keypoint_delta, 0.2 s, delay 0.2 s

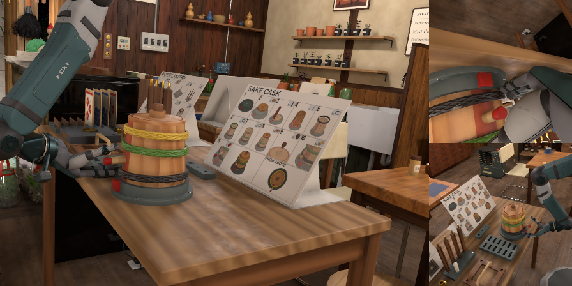R -216 237 857, 90 -12 42, -23 68 70, 96, tips 15 -12 123, 22 106 124, 4 106 125. Base. Camera 323, 2 20 98, 100 -9 0

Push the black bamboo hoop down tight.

R510497504499498503501504498t500500501i500500500m500500500
